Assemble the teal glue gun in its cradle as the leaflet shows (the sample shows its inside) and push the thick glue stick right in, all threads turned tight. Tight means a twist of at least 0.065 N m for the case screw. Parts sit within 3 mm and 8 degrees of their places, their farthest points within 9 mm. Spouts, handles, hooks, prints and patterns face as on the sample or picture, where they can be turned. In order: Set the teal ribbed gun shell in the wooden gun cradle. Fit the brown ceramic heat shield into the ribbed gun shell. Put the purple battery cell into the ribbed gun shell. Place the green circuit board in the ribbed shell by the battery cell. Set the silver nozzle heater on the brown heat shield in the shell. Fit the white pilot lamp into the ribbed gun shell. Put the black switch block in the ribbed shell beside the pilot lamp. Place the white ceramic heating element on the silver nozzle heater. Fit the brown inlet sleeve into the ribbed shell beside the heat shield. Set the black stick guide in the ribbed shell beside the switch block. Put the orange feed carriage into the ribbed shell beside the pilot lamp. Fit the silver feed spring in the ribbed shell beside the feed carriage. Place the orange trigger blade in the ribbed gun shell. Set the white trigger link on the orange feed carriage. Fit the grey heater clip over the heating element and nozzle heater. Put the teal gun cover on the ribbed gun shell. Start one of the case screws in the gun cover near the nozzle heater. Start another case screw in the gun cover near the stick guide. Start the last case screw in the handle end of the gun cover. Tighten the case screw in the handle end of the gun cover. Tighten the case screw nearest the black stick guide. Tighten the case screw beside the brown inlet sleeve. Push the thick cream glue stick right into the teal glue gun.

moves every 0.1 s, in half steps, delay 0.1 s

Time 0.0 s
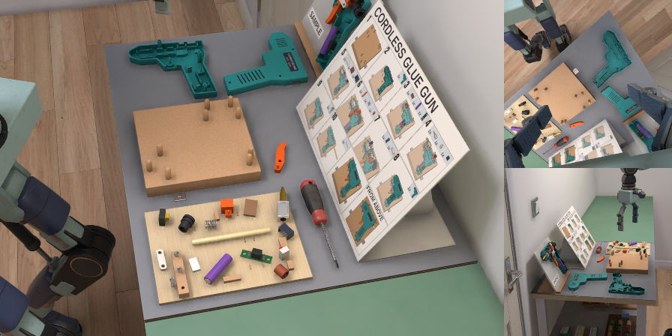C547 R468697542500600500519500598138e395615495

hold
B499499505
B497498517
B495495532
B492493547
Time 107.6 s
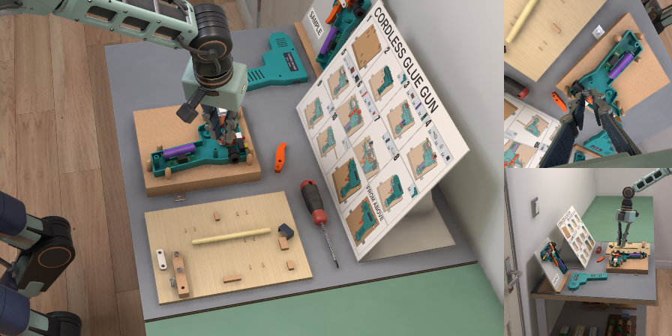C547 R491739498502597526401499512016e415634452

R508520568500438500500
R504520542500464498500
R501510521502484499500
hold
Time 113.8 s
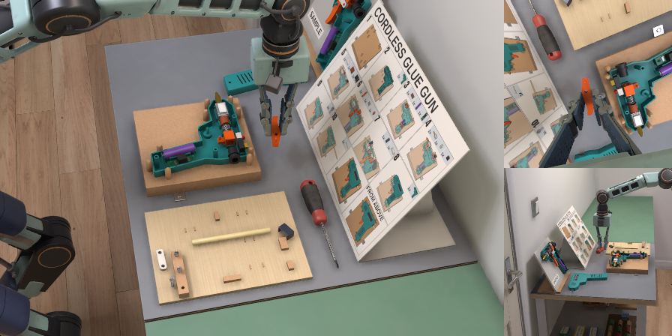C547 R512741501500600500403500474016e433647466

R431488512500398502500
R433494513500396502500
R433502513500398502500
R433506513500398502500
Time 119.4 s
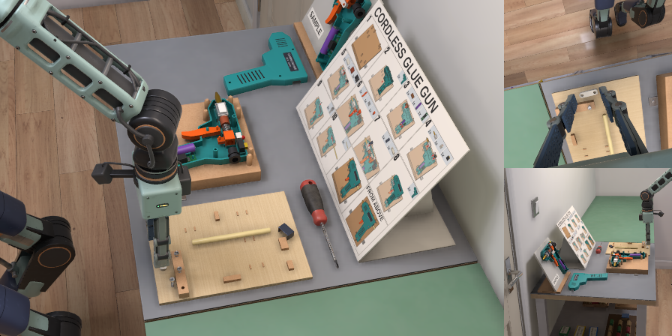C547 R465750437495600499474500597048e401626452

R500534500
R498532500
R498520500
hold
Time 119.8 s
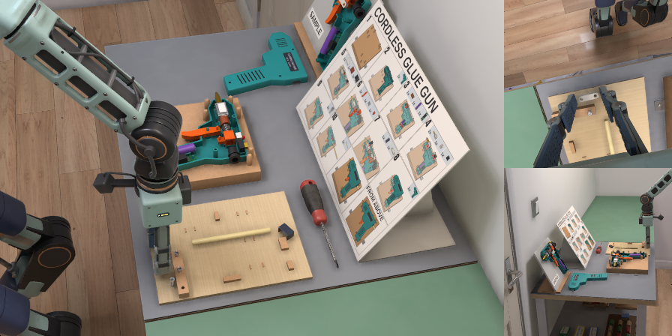C547 R465757437495600499474500596048e404629450

R500502500500500500489
hold
hold
hold
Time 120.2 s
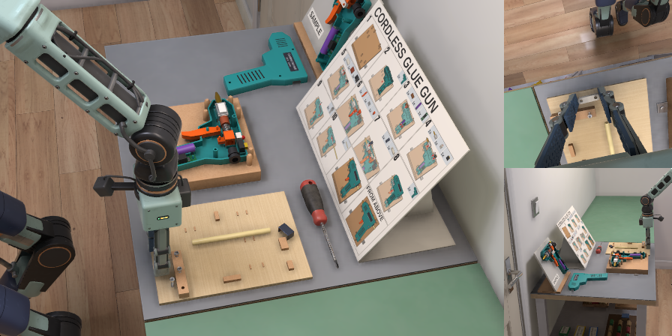C547 R465757437495600499474500596040e404629450

hold
R500500500500500500495
hold
hold
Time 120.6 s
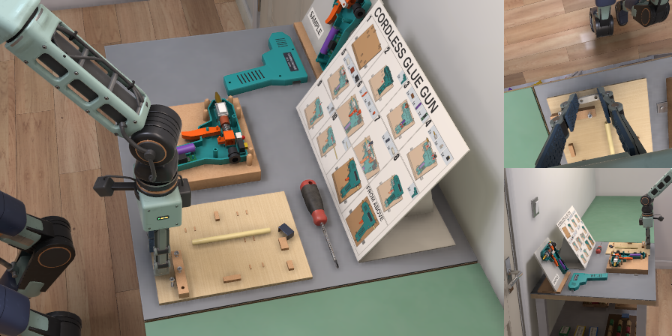C547 R465757437495600499474500596040e404629450

R500486500
R500472500
R500462500
R501456502
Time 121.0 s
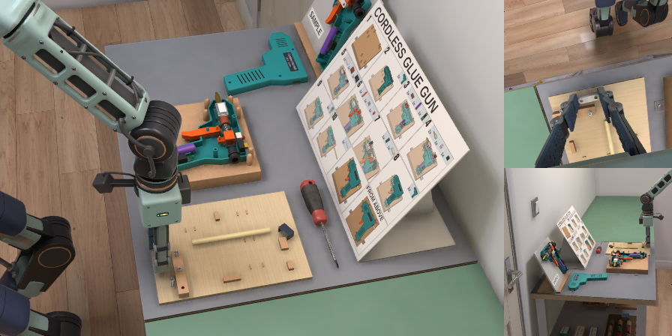C547 R465753437495600499474500596039e401627452

R506450518
R513446538500502500500
R524458570
R532472598500502498500
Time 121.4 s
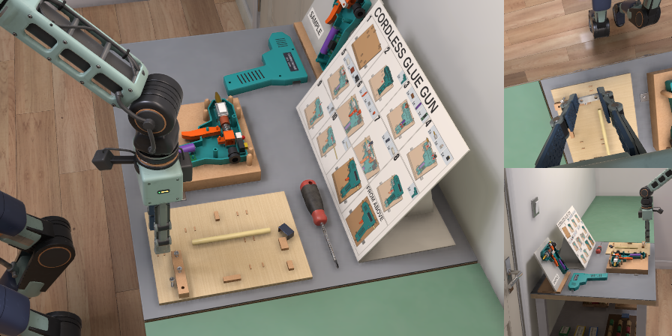C547 R467742443495600499475500597039e399623458

R535484611500502498500e514498528
R537490612501502496500
R537496612503502497500
R537502614503502497500
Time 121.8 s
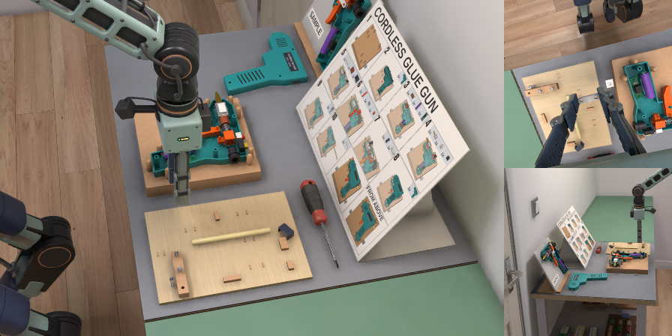C547 R475739467497600498476501597039e403623465

R538506614503504497500
R537510612
R535512603501502496500
R530512589501502496500
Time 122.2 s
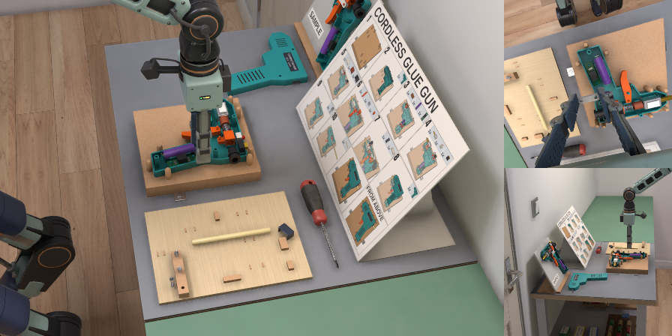C547 R483740492498600499478500598039e412627472

R521510567
R514506546
R507502522
R502500507
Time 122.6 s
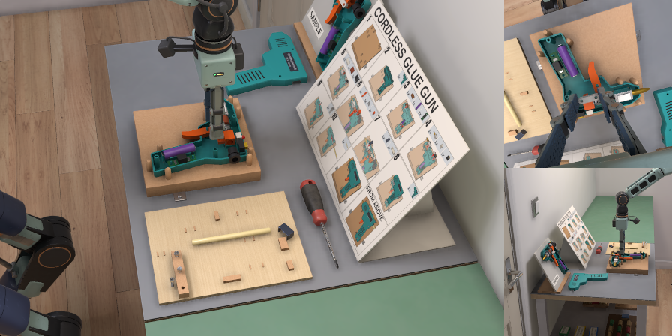C547 R487742505499600500479500598039e417629476

hold
hold
R500510498500502498500
R500518498
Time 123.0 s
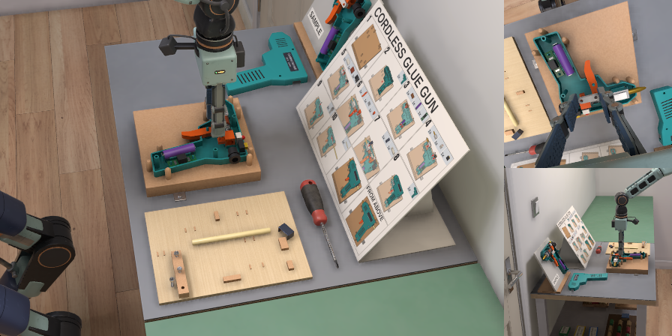C547 R487743505500600500479500598039e417630476

R500518500
R500516500
R500516500
R500514500
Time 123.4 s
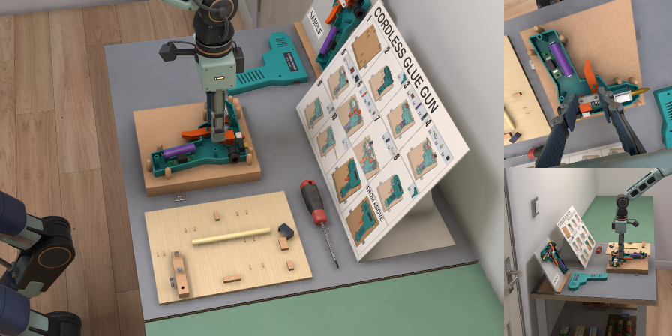C547 R487747505500600500480500598039e418631476

hold
hold
hold
R502500500500500500510
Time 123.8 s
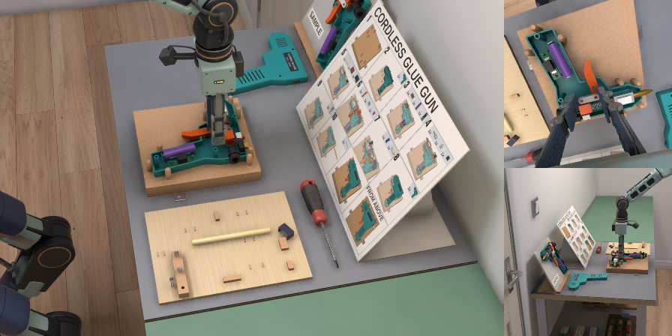C547 R487748505501600500480500598039e418631476

R502500500500500500505e504504493
hold
hold
hold
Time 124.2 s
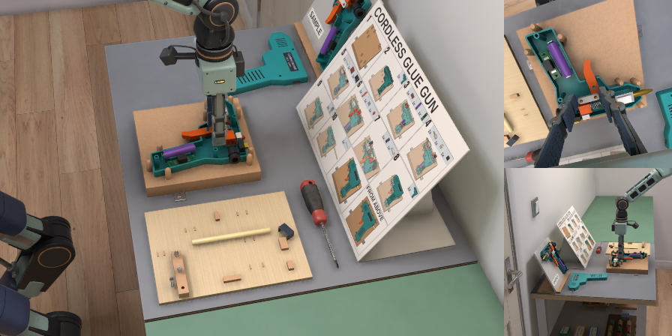C547 R488748505500600500480500598045e419631475

R500492500
R500482500
R500472500
R501470494
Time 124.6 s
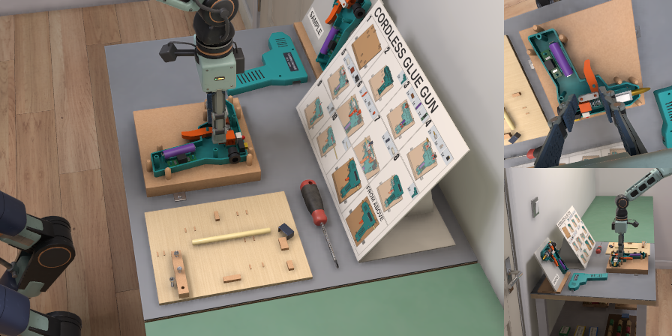C547 R488744505501600500480500598045e417630475

R517478471500492500500
R536486443500484500490
R553488416501478502500
R563488402500472502500
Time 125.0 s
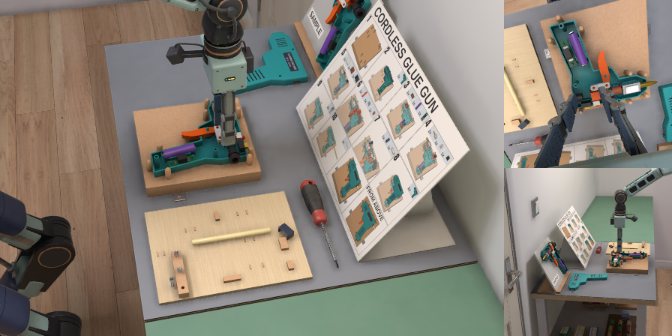C547 R495740494500600500469500595037e419632470

R566494397500470500500
R566500397500470500500
R569506393498468500500e539554450
R568514397499470498500
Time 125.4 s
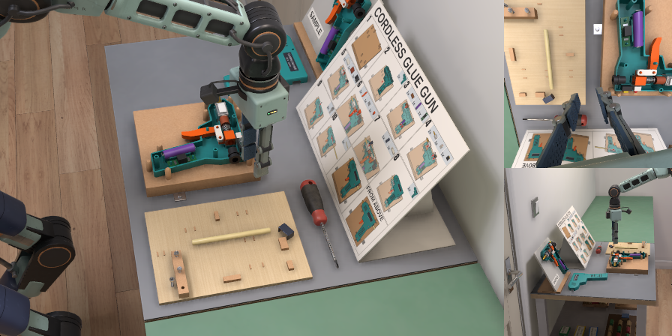C547 R509740471499600501448499585035e427642459

R559528407499474498500
R547540423499478498500
R532544452498486500500
R516540477498494500500
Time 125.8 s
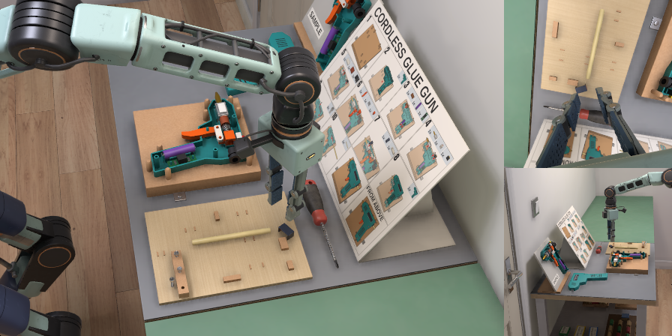C547 R520747454499600501435499576035e435655453

R505524495499498498500
hold
hold
R500500502500500500500
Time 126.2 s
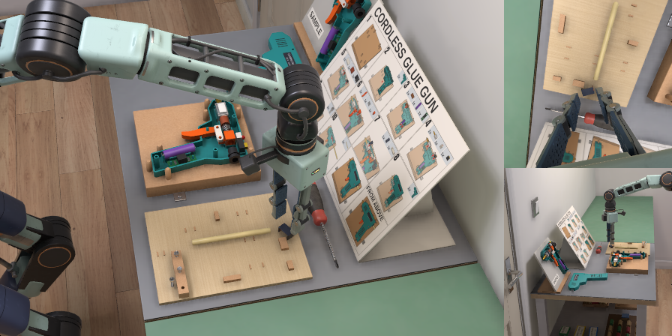C547 R520750453500600500434500575035e436657452

R500502500
R502512500
R502524500
R500528502
R500524500
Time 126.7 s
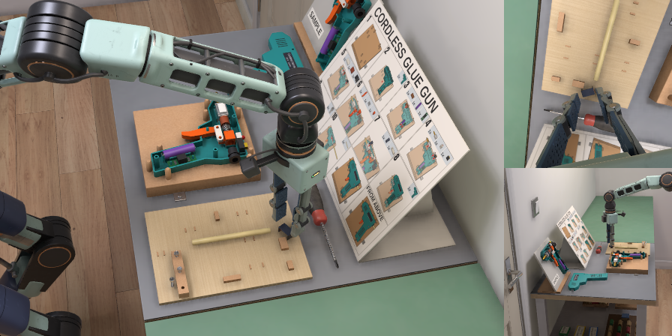C547 R521754453500600500434500575035e437658452

R500514500
R500504500500500500483
hold
hold
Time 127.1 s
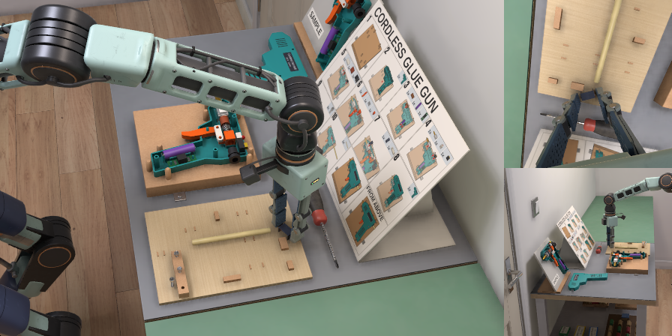C547 R520756453500600500434500575031e437659452

hold
hold
hold
R500500500500500500490
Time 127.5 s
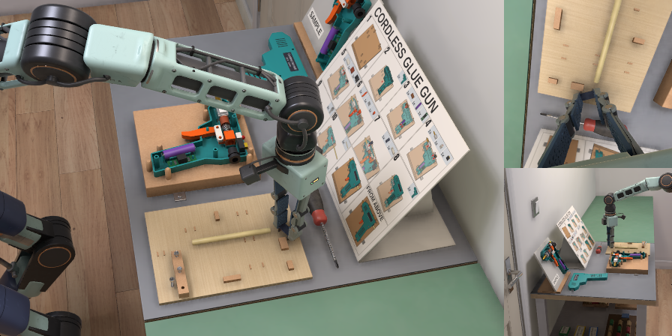C547 R520756453500600500434500575025e437659452

hold
hold
hold
hold
R500488500
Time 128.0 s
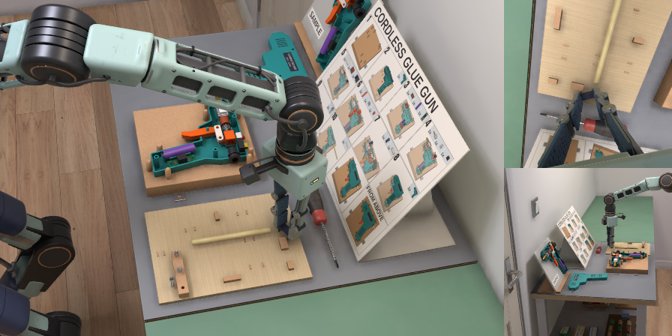C547 R520756453500600500434500575025e437659452

R500476500
R500466500
R500460502500498500500
R492448517500492500500
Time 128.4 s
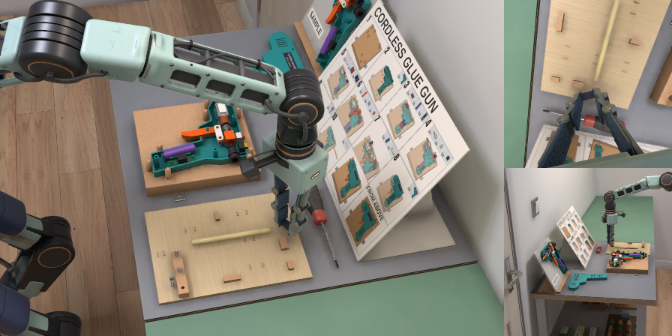C547 R520751453500600500434500575025e435656453

R482440539500484500500
R468450573500470500500e474456514
R458468599500456502500
R451482612500450502500
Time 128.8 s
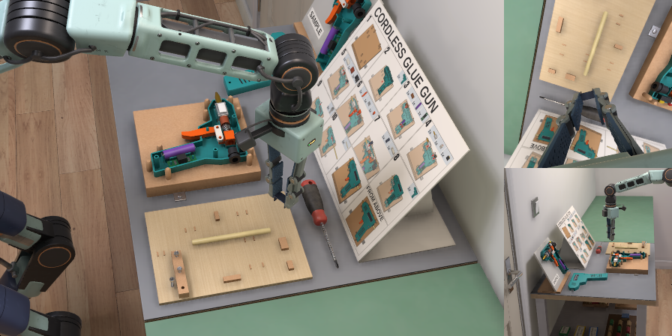C547 R515740465500600500422500563025e430647456

R447488617501450502500
R447494617502450500500
R450498615502450500500
R450504615501450502500e494486525
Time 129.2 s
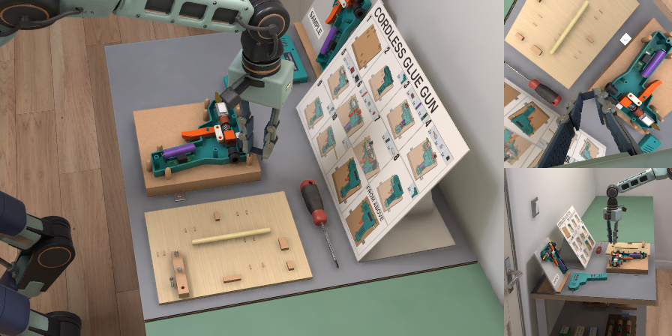C547 R504737490500600500404500529025e425639463

R448510613500450502500e500494525
R452512606500454500500
R459512595502458500500
R469512571502468500500
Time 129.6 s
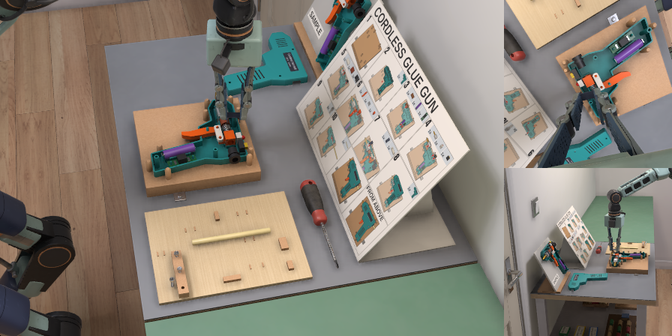C547 R493739514500600499400500492025e426638470

R479512546502480500500
R491506522502490500500
R498504508
hold
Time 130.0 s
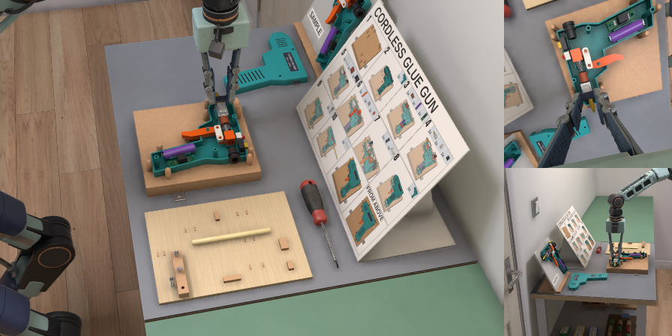C547 R490741523500600500402500479025e427638472

hold
R500508498
R500518498
R500520500
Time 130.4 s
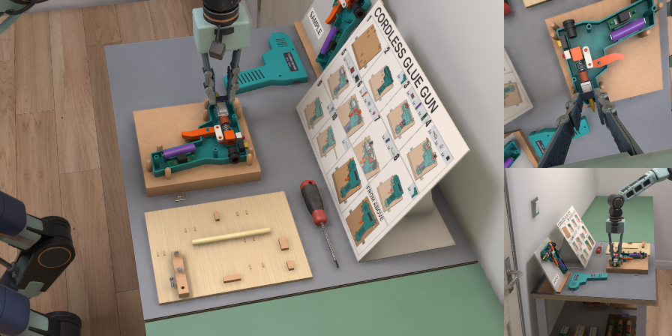C547 R490743523500600501402500479025e427639472

R500514500
R500508500
hold
hold
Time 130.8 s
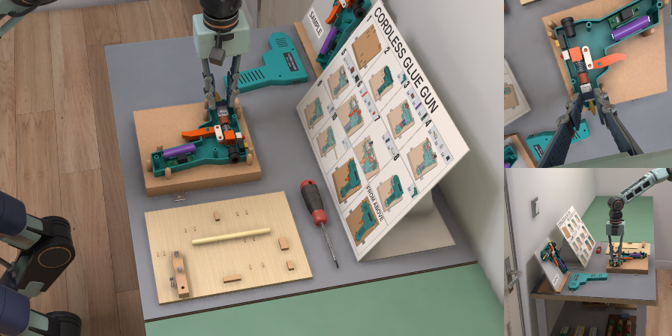C547 R490745523500600501402500479025e428639472

R500502500
R500500500500500500510
R500500500498500500504
hold
R500498500500498500500
hold
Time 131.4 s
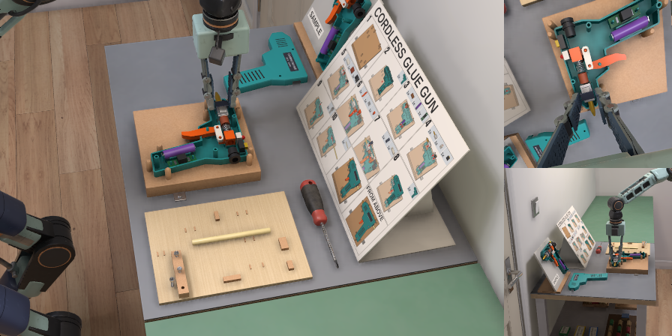C547 R490745523500600500402500479029e428639472

R501494496
R501488496
R501490496
R500496498
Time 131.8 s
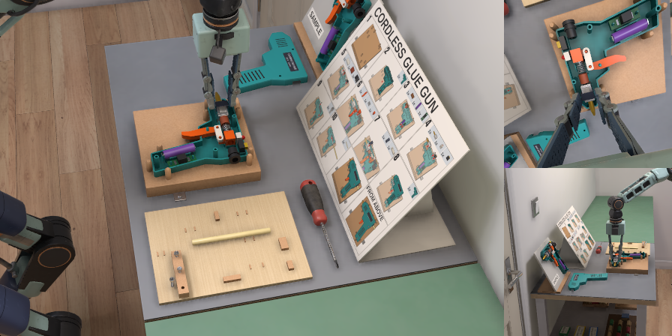C547 R490743522500600500402500478029e427639471

hold
R500498500500502500471
hold
R500500500500500500500
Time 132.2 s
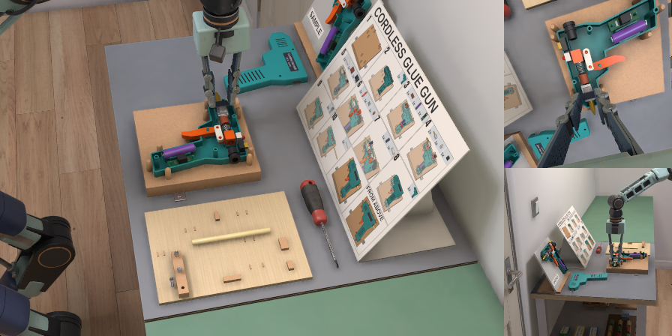C547 R490743522500600500402500479016e427638472

hold
hold
hold
R500502500
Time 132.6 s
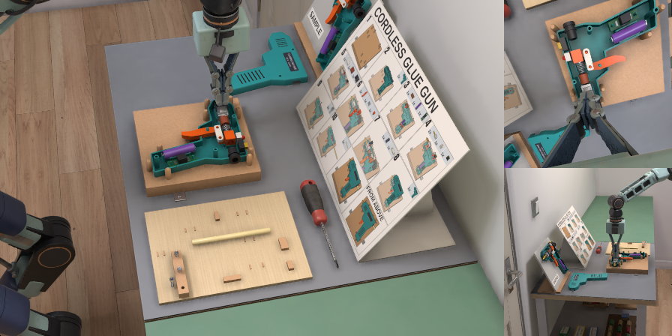C547 R490743522500600500402500479000e427638471

R500510500
R500518500
R500522500
R500524500
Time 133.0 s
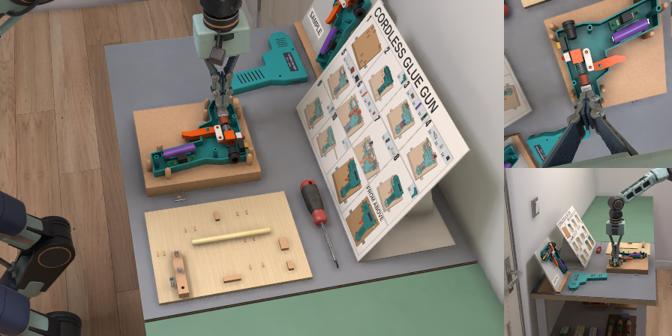C547 R490744522500600500402500479000e427639472

R500530500
R500534500
R500534500
R498528500
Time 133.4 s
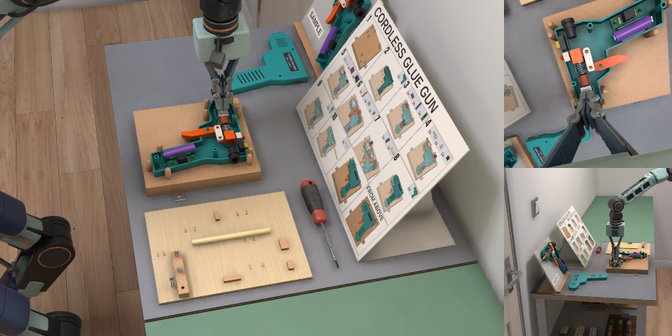C547 R490746522501600500402501479000e428640472

hold
hold
R498506500
R498484500500500502540
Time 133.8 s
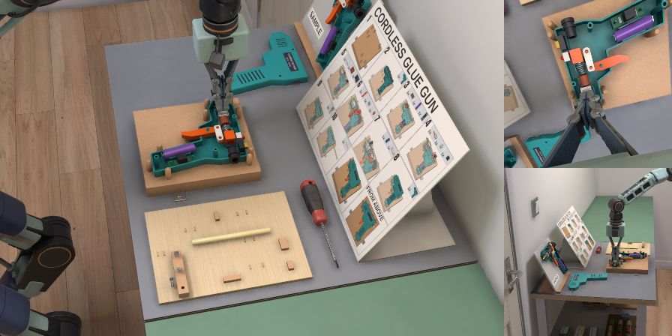C547 R490746522500600500402501479000e428640472

R498466500500500502540
R500452500500500500540e487488495
R502460500500500500540
R500474498500500500540
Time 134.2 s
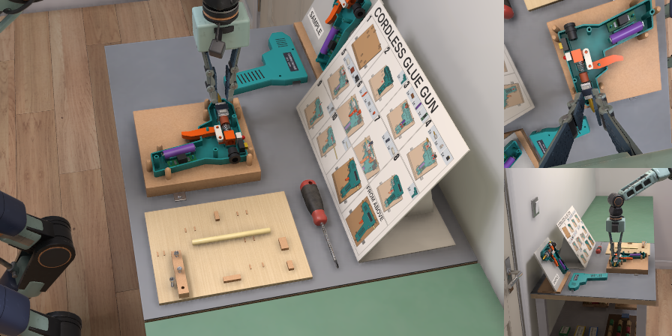C547 R490738522500600500402500479032e425637471

R500486500500500500529
R500494500
hold
hold
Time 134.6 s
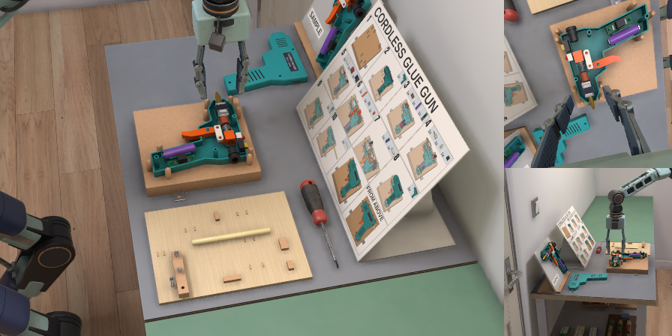C547 R490736522500600500402500479061e425637471

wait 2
R508500516502516500497
R516500535506536499497
R525500557509560498500
R534498572511578496500
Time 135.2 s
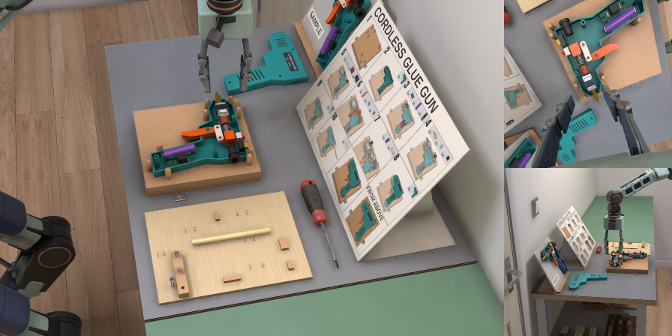C547 R493736529501600504400501505058e427638476

R540504584514588495500
R542510584514592493500
R540518584513594491500
R539526579511592490500e509514566
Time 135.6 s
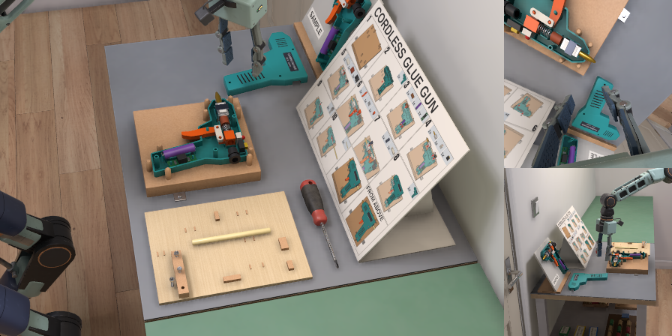C547 R502739547510599509426501567058e429640489

R532546565510572492500
R524562547508550494500
R514556528503528495500
R507540514501512496500
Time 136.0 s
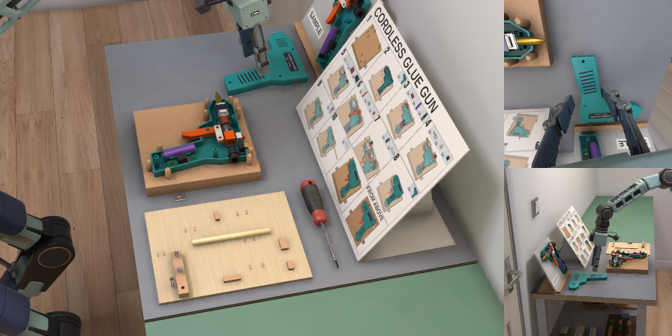C547 R507750558518598508459500591058e433646500

R503522503500504498500
hold
hold
hold
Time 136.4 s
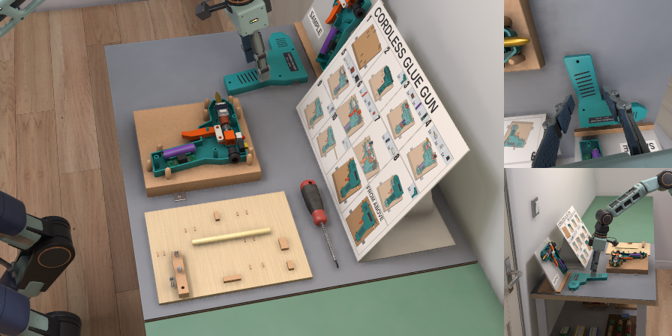C547 R508752559519598508460501592058e434647501

R502514500
R505526503
R505528503
R504522501
